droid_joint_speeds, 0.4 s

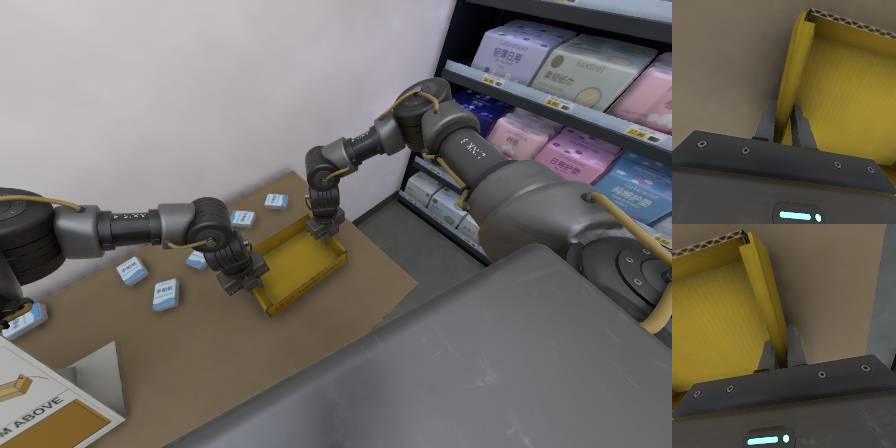R joints 87 22 -119 95 -60 -5 -31, 503 -189 22, 0 0 -100, 23 -97 0, 10. L joints 85 6 -117 98 -62 -9 14, 446 59 26, 1 -2 -100, 22 -97 2, 20. Torso joints 798. Base. Camera 116 -33 665, 54 -26 -80, -44 -90 0

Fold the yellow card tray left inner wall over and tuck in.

[-0.06, -0.02, -0.02, -0.09, 0.04, -0.01, -0.06, 0.92, -0.06, -0.01, -0.03, -0.08, 0.04, -0.02, -0.06, 0.93, -0.001, 0.000, 0.000, 0.000]
